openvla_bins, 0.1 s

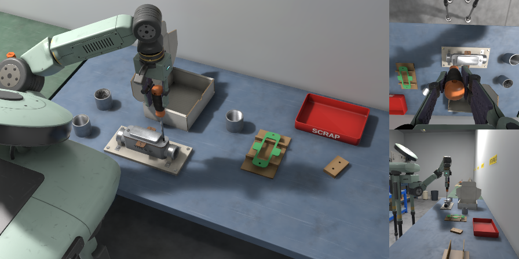R -99 -84 1482, 5 69 72, -92 -25 31, 31. Base. Camera 1249, -5 -69 -72

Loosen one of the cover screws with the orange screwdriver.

128 128 128 126 97 96 0 128 128 128
